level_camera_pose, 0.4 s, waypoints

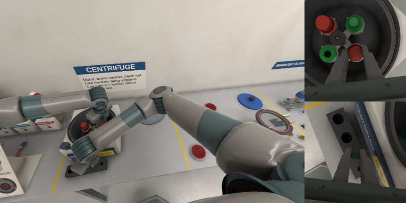R -313 660 208, -33 93 13, 35 0 94, 19. L -296 610 413, -27 95 15, 50 0 87, 32. Base. Head -18 46. Camera 743, 0 72 69, 100 0 0
R422665302467593513535500594019 L426653353473595515550500587032 B500500500 E500500

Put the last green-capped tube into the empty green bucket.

R422665302467593513535500594011 L426653353473595515550500587042
